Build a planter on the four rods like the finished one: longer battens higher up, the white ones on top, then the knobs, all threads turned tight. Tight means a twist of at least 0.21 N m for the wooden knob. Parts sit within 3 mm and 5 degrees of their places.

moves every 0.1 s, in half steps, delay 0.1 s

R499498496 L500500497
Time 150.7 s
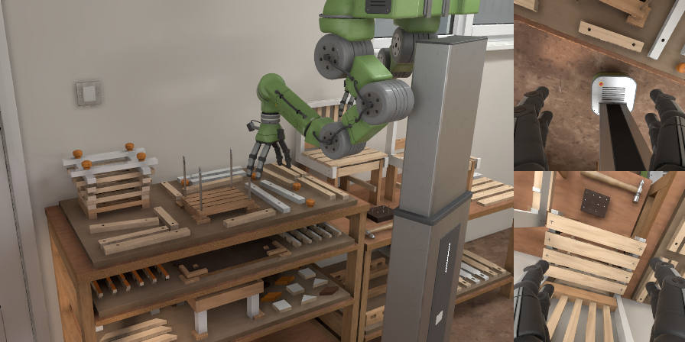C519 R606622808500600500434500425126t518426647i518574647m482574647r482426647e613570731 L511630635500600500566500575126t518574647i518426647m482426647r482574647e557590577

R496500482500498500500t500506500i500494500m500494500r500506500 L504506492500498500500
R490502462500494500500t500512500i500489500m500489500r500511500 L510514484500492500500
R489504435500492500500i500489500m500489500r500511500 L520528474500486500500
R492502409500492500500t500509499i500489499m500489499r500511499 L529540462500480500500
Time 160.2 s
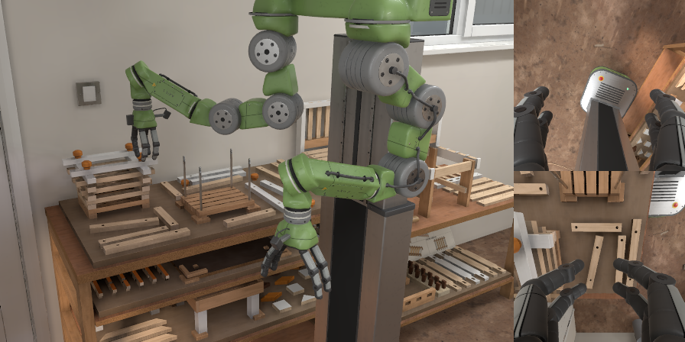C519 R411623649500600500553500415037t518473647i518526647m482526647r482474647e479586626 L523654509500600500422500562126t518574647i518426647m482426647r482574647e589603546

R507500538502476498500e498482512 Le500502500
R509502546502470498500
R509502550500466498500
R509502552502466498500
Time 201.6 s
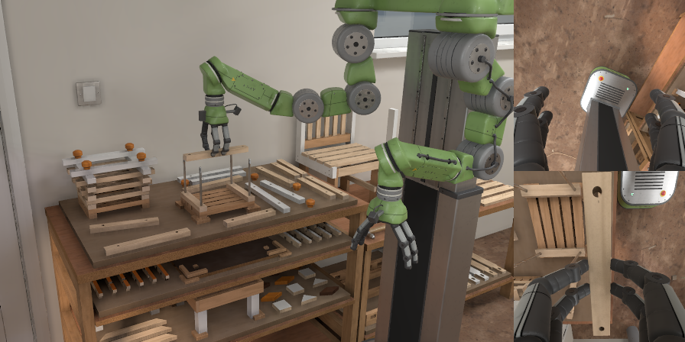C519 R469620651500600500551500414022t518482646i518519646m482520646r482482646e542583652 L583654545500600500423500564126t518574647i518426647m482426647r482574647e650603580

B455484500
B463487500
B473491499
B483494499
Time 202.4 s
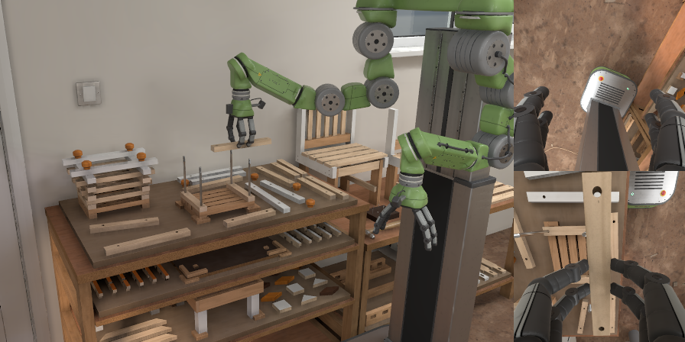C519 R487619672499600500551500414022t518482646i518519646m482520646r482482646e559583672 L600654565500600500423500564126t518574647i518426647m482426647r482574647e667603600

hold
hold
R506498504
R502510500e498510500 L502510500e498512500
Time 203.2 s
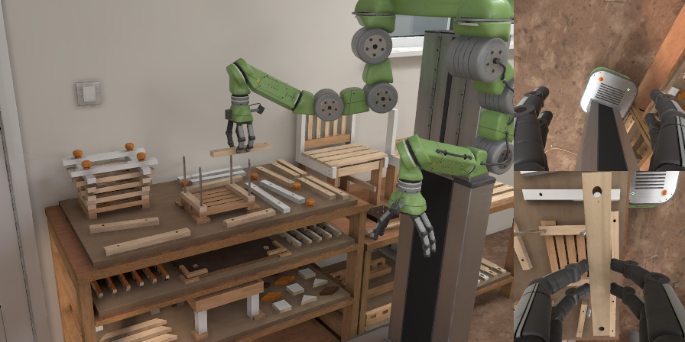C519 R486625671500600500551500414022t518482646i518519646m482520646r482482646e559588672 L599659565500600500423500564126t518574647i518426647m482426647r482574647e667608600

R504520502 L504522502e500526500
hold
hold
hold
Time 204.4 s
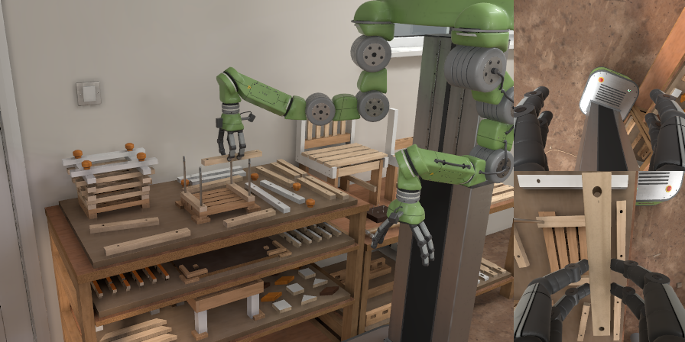C519 R477631672501600500551500414022t518482646i518519646m482520646r482482646e552590672 L599664565500600500423500564126t518574647i518426647m482426647r482574647e667613600

R478500501
R490502500
R496504502
R502508502
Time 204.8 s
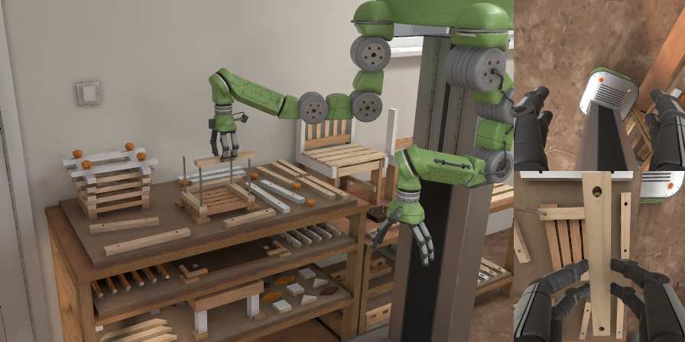C519 R472632672501600500551500414022t518482646i518519646m482520646r482482646e547589672 L599664565500600500423500564126t518574647i518426647m482426647r482574647e667614600

R504512500
R502514498
R502512498502500500500
R502510500
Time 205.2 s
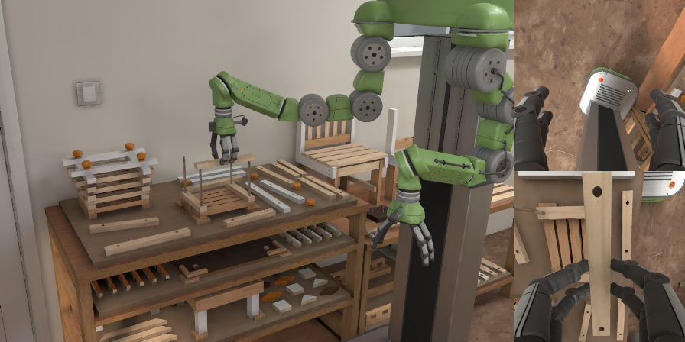C519 R472635672500600500551500414022t518482646i518519646m482520645r482482646e547591672 L599664565500600500423500564126t518574647i518426647m482426647r482574647e667614600

hold
R504500500
hold
hold
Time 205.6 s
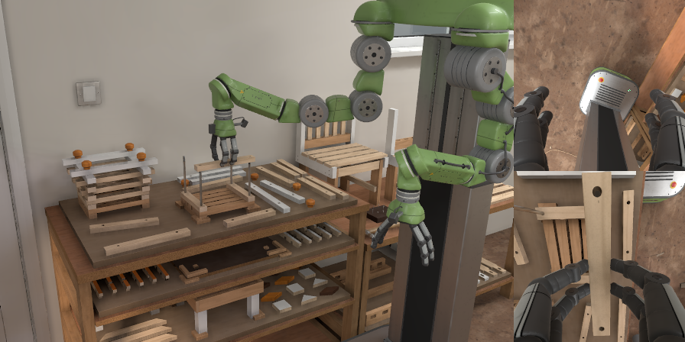C519 R473636672500600501551501414022t518482646i518519646m482520645r482482646e547592672 L599664565500600500423500564126t518574647i518426647m482426647r482574647e667614600

R502514500
R502528500
R502536500
R502538500
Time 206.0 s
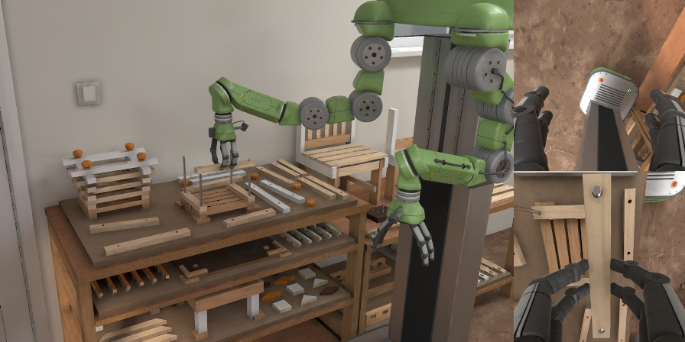C519 R472640672500600501551501414022t518482646i518519646m482519645r482482646e547594672 L599664565500600500423500564126t518574647i518426647m482426647r482574647e667614600

R502540500
R502538500
R504538500
R504538500
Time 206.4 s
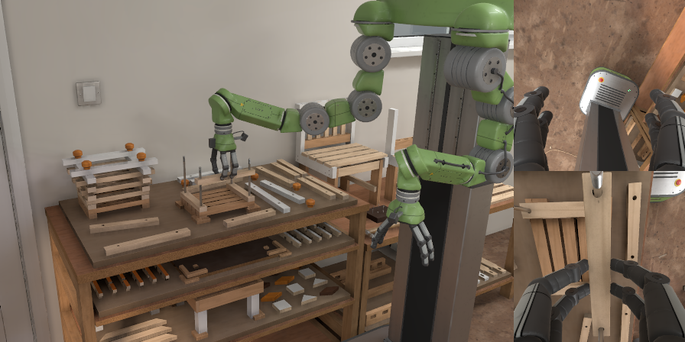C519 R472649672501600501551500414022t518482646i518519646m482519645r482482646e548598672 L599664565500600500423500564126t518574647i518426647m482426647r482574647e667614600

R504538500
R502538500
R502538500
R502538500
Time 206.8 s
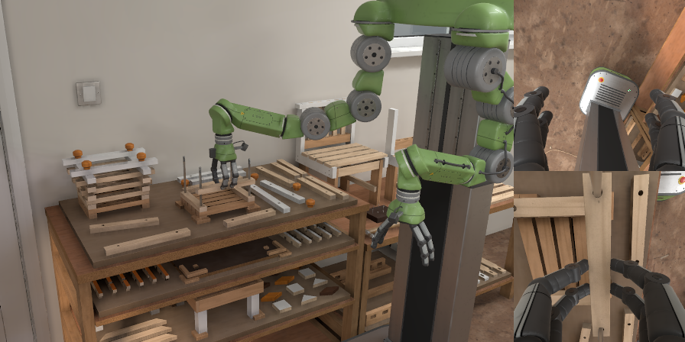C519 R472658672501600501550501414022t518482646i518519646m482519645r482482646e549602672 L599664565500600500423500564126t518574647i518426647m482426647r482574647e667614600

R502538500
R504536500
R504528500
R502518500
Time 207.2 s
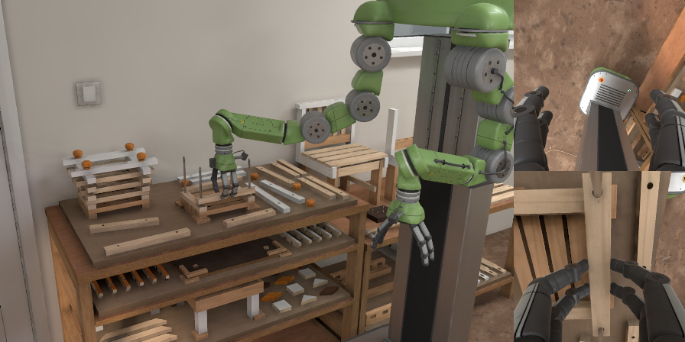C519 R473666672501600501551501414022t518482646i518519646m482519645r482482646e549606672 L599664565500600500423500564126t518574647i518426647m482426647r482574647e667614600

R502508500
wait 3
Rt500510496i500484494m500486495r500514495
Rt500499500i500499500m500499500r500501500
Ri500501500m500501500r500499500
Rt500499500i500502500m500501500r500499500
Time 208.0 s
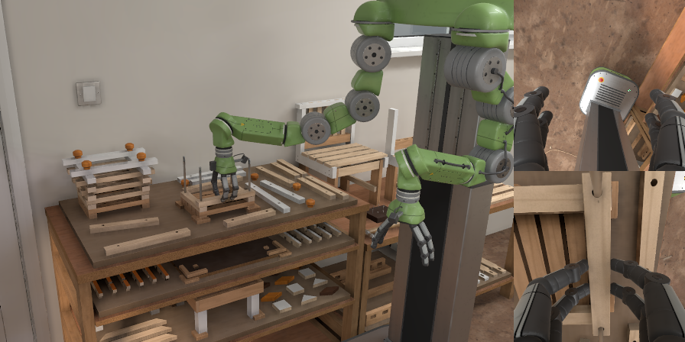C519 R472668672500600501551501414024t518480646i518520646m482520646r482480646e549606672 L599664565500600500423500564126t518574647i518426647m482426647r482574647e667614600

Rt500499500i500502500m500502500r500499500
Rt500498500r500499500
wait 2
R502486500i500501500r500498500
R504462500t500499500m500501500
R508436510500504500500i500502500r500498500
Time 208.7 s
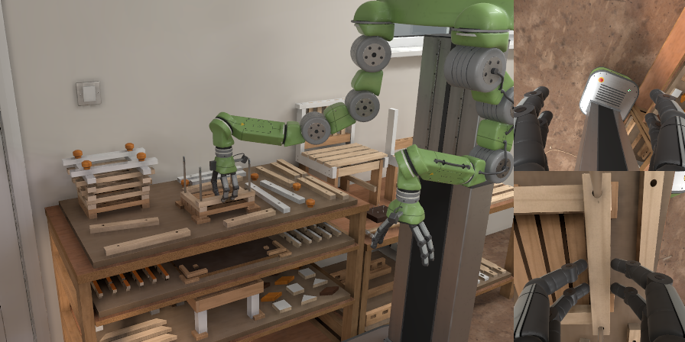C519 R472667672500600501551501414029t518477646i518523646m482523646r482478646e549606672 L599664565500600500423500564126t518574647i518426647m482426647r482574647e667614600

R517418523500510500500t500499500m500501501r500498500
R526408537498516500500t500499500m500501501
R532406547498520500500
R534408555500522500500
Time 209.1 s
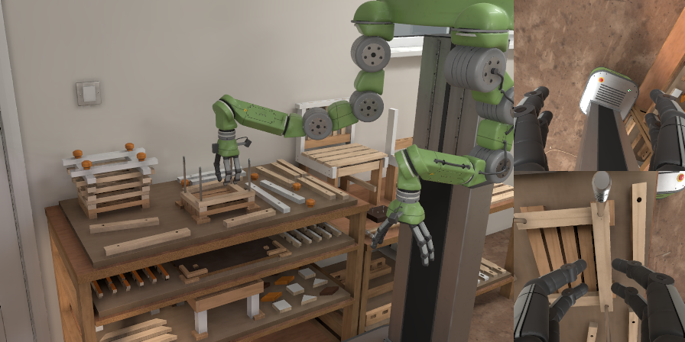C519 R475651676500600501545501411032t518476646i518524646m482524647r482476647e552602673 L599664565500600500423500564126t518574647i518426647m482426647r482574647e667614600

R536412557500522500500
R536430557500522500500
R538460558500524498500
R545490568500528498500
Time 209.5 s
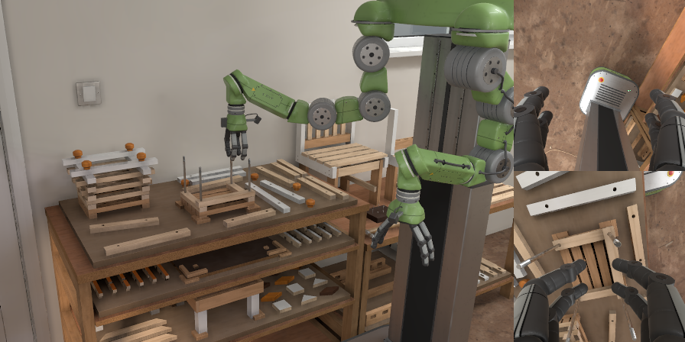C519 R483634688498600500530501405033t518476646i518525646m482524647r482475647e556595677 L599664565500600500423500564126t518574647i518426647m482426647r482574647e667614600

R551514580500532500500
R558528588500534500500
R560532592498536500500
R560532592498538500500
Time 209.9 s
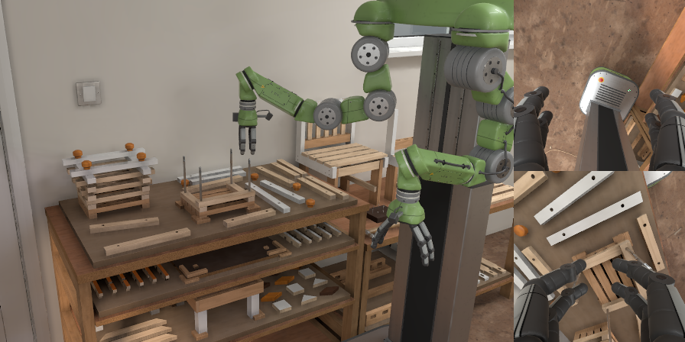C519 R491634703498600500510500401033t518476646i518525646m482524647r482475647e563597681 L599664565500600500423500564126t518574647i518426647m482426647r482574647e667614600

R558532590500536500500
R558532590500536500500
R558532588500536500500
R558530588500536500500
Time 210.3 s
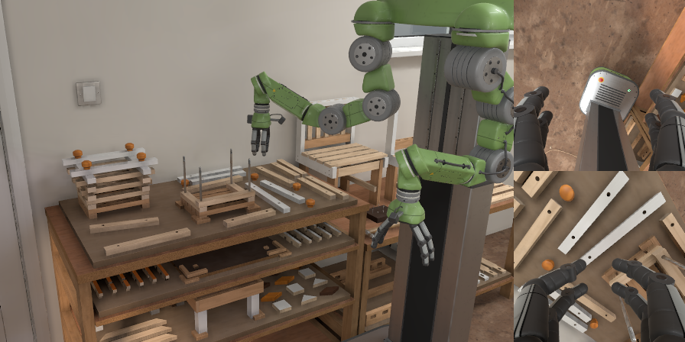C519 R504642723498600498483498401033t518476646i518525646m482524647r482475647e569603686 L599664565500600500423500564126t518574647i518426647m482426647r482574647e667614600

R558530590500536502500
R558532590500536502500
R558532590500536500500
R558530590500536500500
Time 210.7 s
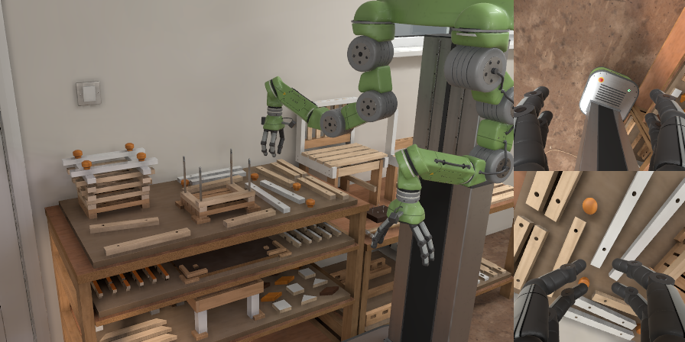C519 R517650745496600498454496411033t518476646i518525646m482524647r482475647e572607692 L599664565500600500423500564126t518574647i518426647m482426647r482574647e667614600

R558530588500536500500
R558530588500536500500
R558530590498536500500
R556530588498536500500
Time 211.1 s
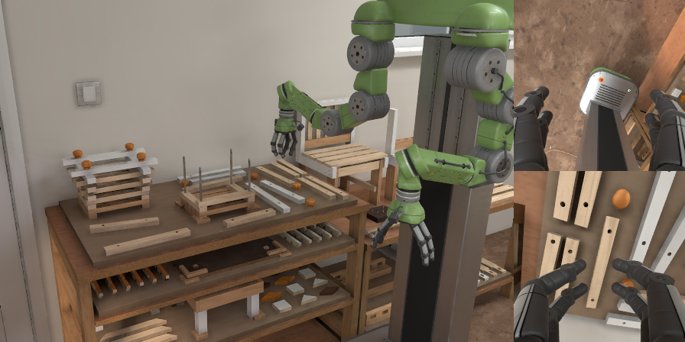C519 R530657765495600497432495427033t518476646i518525646m482524647r482475647e573608702 L599664565500600500423500564126t518574647i518426647m482426647r482574647e667614600

R556530588500536500500
R551526578500532500500
R540520560500524500500
R524512537502514500500
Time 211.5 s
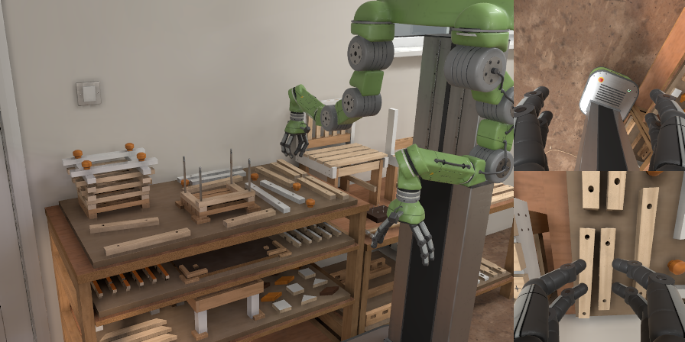C519 R541664784494600496415493448033t518476646i518525646m482524647r482475647e574607714 L599664565500600500423500564126t518574647i518426647m482426647r482574647e667614600

R509504514502506500500
hold
hold
hold
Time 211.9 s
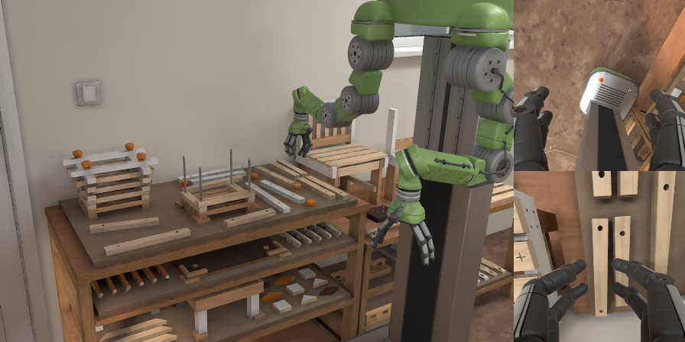C519 R545665789494600497412493454033t518476646i518525646m482524647r482475647e574606718 L600664565500600500423500564126t518574647i518426647m482426647r482574647e667614600

hold
hold
R498498496
R498498496
hold
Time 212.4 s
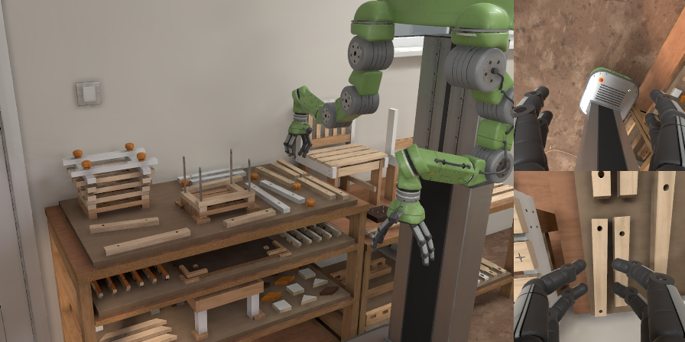C519 R544665788494600497412493453033t518476646i518525646m482524647r482475647e574606718 L600664565500600500423500564126t518574647i518426647m482426647r482574647e667614600

hold
R492510510
R485524525
R476538541
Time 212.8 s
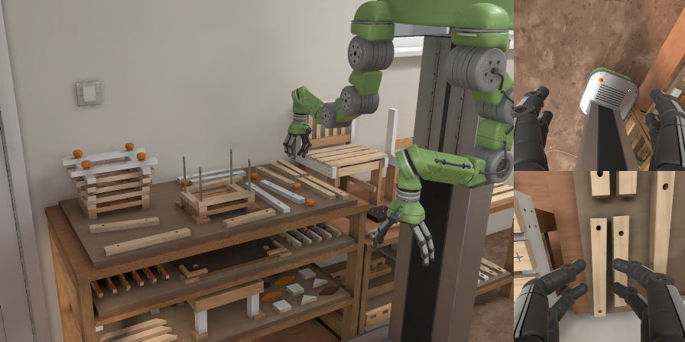C519 R544666789494600497412493453033t518476646i518525646m482524647r482475647e574605719 L600664565500600500423500564126t518574647i518426647m482426647r482574647e667614600

R470548547
R477546535
R487538519
R496530506
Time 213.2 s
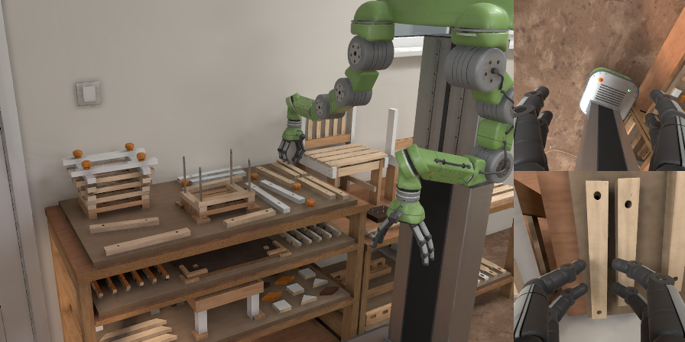C519 R538676798494600496412493453033t518476646i518525646m482524647r482475647e569599729 L599664565500600500423500564126t518574647i518426647m482426647r482574647e667614600

R500522498
R502512496
R500504498
hold
